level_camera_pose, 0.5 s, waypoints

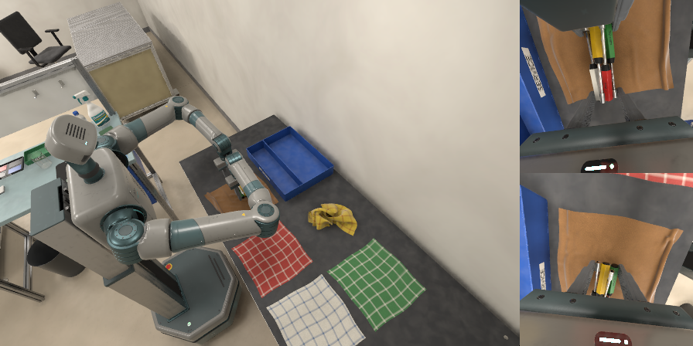R -224 1104 778, 0 100 0, -86 0 -51, 54. L -294 1105 899, 0 100 0, -86 0 -51, 52. Base. Camera 1150, -10 77 63, 99 13 0
R444776445500600500414500449054 L427776475500600500414500449052 B500500500

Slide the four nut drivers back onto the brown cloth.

R451781435500600500414500449052 L433781465500600500414500449050
